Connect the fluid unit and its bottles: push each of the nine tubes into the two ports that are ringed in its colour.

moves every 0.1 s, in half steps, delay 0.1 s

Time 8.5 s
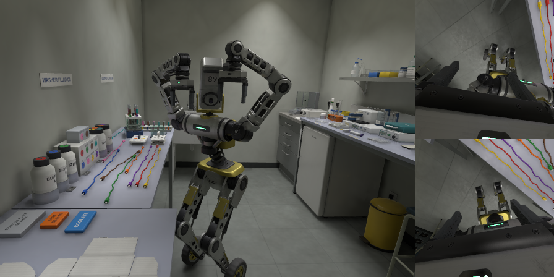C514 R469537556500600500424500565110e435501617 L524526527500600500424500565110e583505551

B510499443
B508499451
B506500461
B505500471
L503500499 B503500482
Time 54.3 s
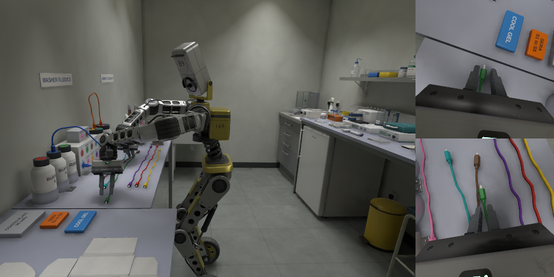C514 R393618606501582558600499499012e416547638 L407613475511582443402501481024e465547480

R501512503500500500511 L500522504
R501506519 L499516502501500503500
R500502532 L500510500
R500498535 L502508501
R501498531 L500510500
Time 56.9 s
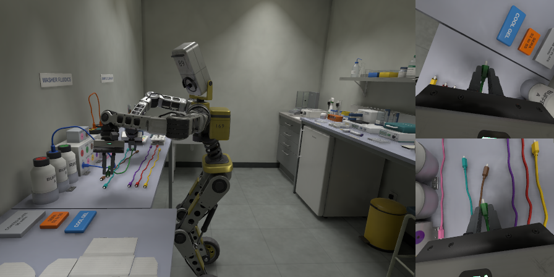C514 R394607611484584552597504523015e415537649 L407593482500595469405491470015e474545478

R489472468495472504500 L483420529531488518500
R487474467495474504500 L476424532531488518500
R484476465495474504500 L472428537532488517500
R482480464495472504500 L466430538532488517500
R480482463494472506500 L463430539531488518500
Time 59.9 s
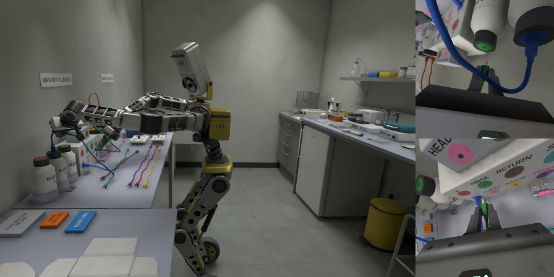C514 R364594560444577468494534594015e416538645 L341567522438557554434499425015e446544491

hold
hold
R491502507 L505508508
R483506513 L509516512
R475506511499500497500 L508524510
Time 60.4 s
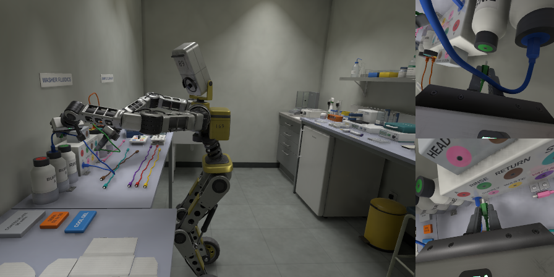C514 R363595561444577469494534594015e416538645 L342568523438557554434499425015e447545490

R474502505 L506526506501498498500
R474500501 L502526504
R478500498 L502522501500500500500
R479500499 L500522500
R481500501 L500524500
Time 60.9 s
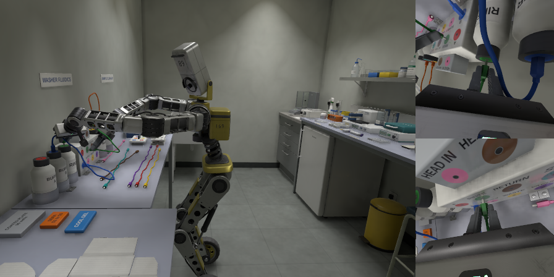C514 R356595562445577468495534594015e415541645 L343574524438558554434500425015e449547489

R486502501 L500518500
hold
hold
hold
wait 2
R483502502 L498522499
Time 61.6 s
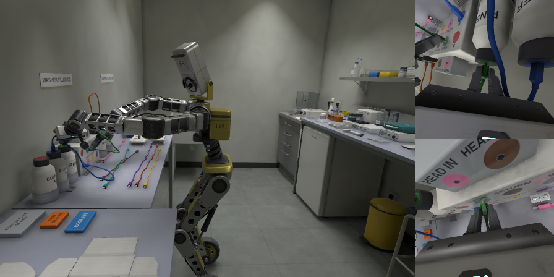C514 R355595562446578468494535594015e416542644 L343575524437556554434499424015e449548489

R473502503 L497536498
R463504504 L494548499
R456504504500502504500 L494560499
R462504505 L495554497
R465504505 L495550497
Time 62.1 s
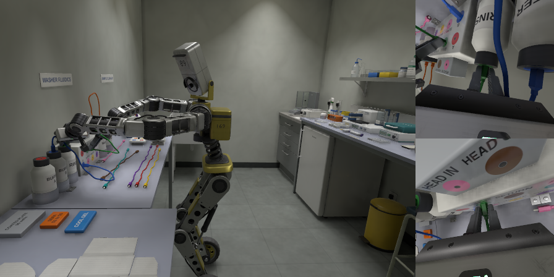C514 R353595562447579468494535594015e416543642 L343577524436553555435499424015e449550489

R479502504 L498530499
R493502500 L500512500
R500502500 L500502500
R502500501 L500496500
R502500501
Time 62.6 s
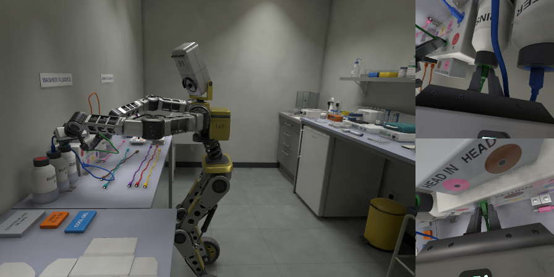C514 R354595562445577468494535594015e415542643 L343577524438557554434500425015e449549489

hold
hold
R503500499500500500510 L500496500500500500510
R503500499500500500508 L500496500500500500509
hold
hold
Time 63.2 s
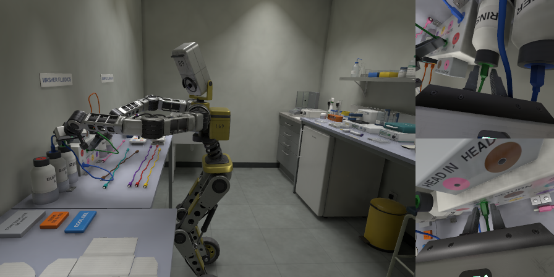C514 R354595562445577468494535594024e416542643 L343576524438557554434500425025e449549489

R507492504 L507496492
R519474511 L520482482
R521460515 L533478480494504499504
R515458514 L538486490483510497500
R510452527 L551494500475516495500
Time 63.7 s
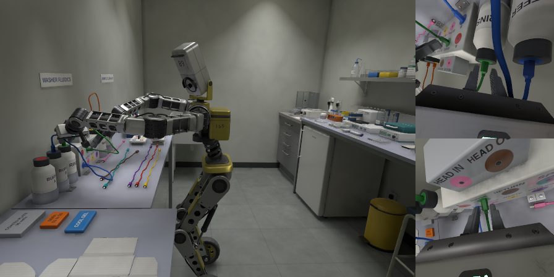C514 R357590564445577468494535594023e415538647 L347573521439559553433498425028e452547487

R509440552 L574494504472518493500
R509438575e507452576 L590490504469520493479
R506454592e508462588 L594488502469520493500
R504476600 L594488502469520493500
R501490605 L594486506467520492500
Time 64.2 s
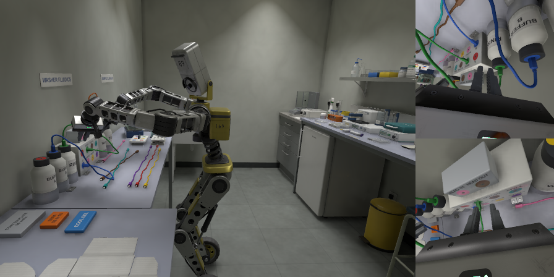C514 R359576579445577468494535594023e417528664 L367571522451575545422484440004e463543481

R498498606503506499500 L593486511467520492500
R496506605505518496500 L591484519467520492500
R496512605506530494500 L584486531467522492500e518484497
R496516605509534493500 L577492547470522492500
R495520604509536493500 L563498567470520492523
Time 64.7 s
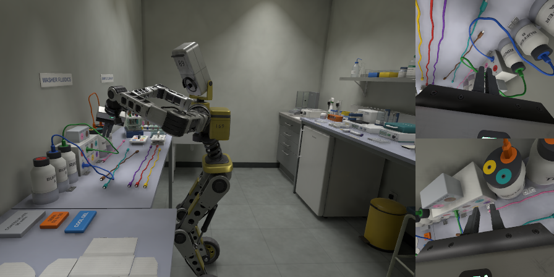C514 R359576608443579477506532594023e421526686 L392567526462588527411474462004e473541478

R493524603509538493500 L543504581467520492500
R492524604509538493500e517496531 L523510590467520492500
R495526604509536493500 L509518591467520492500
R494528601509536493500 L498524590469520493500
R492532600509538493500 L488528588469520493500e406456581
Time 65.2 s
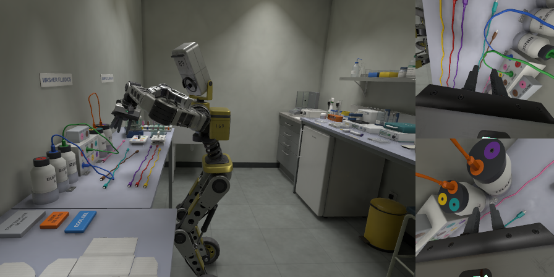C514 R358582636444583502540524588023e426526696 L402569547471596505405472488027e457532486

R492532600508538495500 L477532586470520492500e408462594
R493532603508536495500 L470536582469520493500e413474604
R491534602509536493500 L463542575469520493500
R491536599509536493500 L455546569469520493500
R492536597509538493500 L449550563469520493500
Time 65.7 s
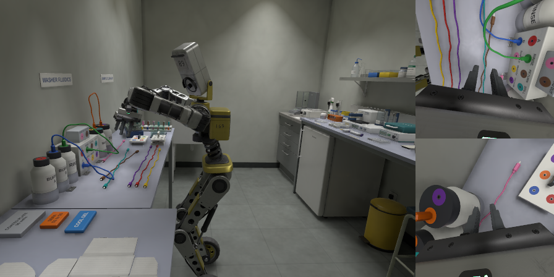C514 R356591664454585527569515571023e429530702 L395578570477595481403479513027e433524513

R492536597509538493500 L446552556470520496500
R492540597508536495500 L439552548470520496500
R490540596508536495500 L434554540469522493500
R489540593509536493500e485524486 L433558535471520494500
R488538583509536493500e479526476 L431560527474518496500
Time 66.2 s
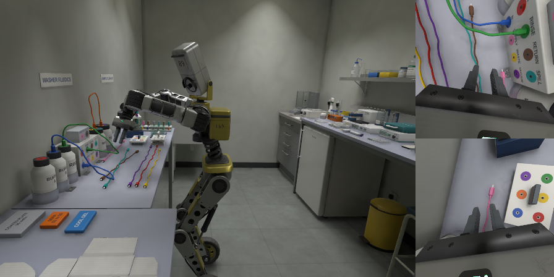C514 R353600688470585544588507546023e427536703 L381590583477589460406491533027e420530543

R490532568508534495500e477530472 L432558518483512497500
R491524546506530497500e475528467 L435554513491506499500
R495514525504522498500 L447542508
L463530504502502501500
L477516500
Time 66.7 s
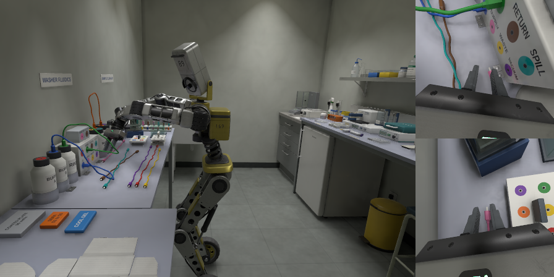C514 R351609707490582556599500517023e422543695 L364606589475581447410501544027e419543563

hold
L498502499
hold
hold
R501512491 L492510505500500500505
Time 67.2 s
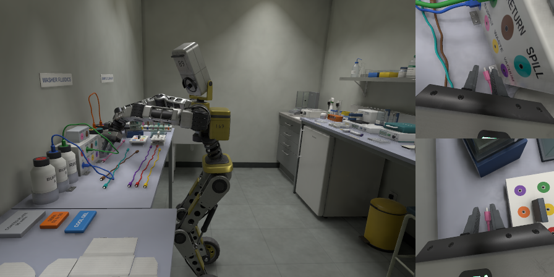C514 R351609707492582556599500514023e422543695 L360609590475582448411500545027e419546565

R501524482 L488520512
R501536482 L490528513
R500540488500502500500 L493530508
R501532494 L494528506
R499522497 L495526504
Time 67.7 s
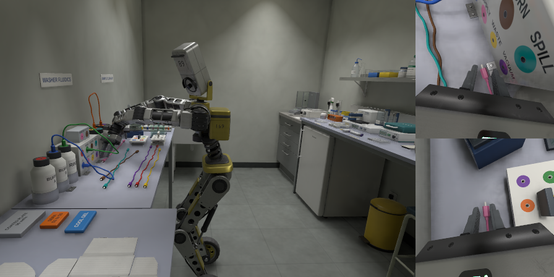C514 R351615704492582556599500514023e420547693 L358613592475582448410500545032e420551570

R500518500502500501500 L498520503
R500518500502500501476 L500516500
L500514500
L500514500
L500512500
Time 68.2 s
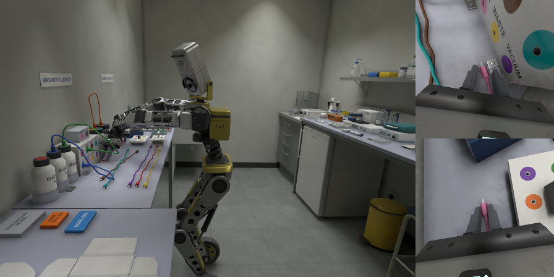C514 R351620704492582557599500514016e420549692 L357619592474582448410500545032e420555572

L500512500501500498468
hold
hold
L501512498
hold
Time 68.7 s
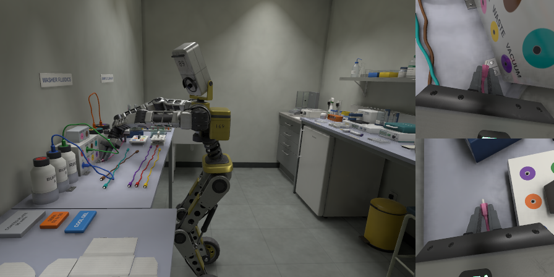C514 R351620703492582557599500514015e420549692 L357619593474582448410499544014e421555572

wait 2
L501510498501500498519
L501508498
L502504497
R499504502 L500496496499502497500
L504474493
